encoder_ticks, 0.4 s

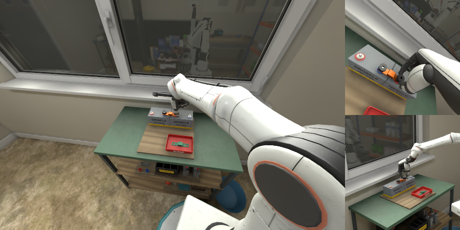R joints -43 9 101 -36 45 29, 538 401 144, 0 0 -100, 96 30 0, 8, tips 12 47 176, 28 88 178, 10 63 99, -14 58 89, -30 58 80. Torso joints 353. Camera 16 192 644, 66 30 -69, 41 -91 0
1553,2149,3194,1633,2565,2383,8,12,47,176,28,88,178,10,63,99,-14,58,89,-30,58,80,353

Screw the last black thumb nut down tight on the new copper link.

1552,2150,3193,1632,2567,2383,0,21,44,176,22,90,177,10,63,98,-14,58,88,-30,58,81,353
